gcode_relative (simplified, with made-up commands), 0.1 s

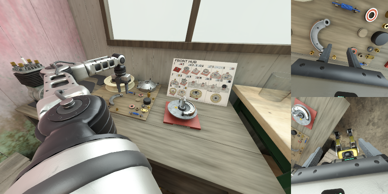R 340 25 488, 0 0 -100, 0 -100 0, 110. L 243 648 103, 0 0 -100, 66 -75 0, 46. Base. Head 60 35. Camera 85 76 448, 42 71 -57, 86 -51 0

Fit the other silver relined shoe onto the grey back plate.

T2 G91 G1 X-14.6 Y16.5 Z-7.3
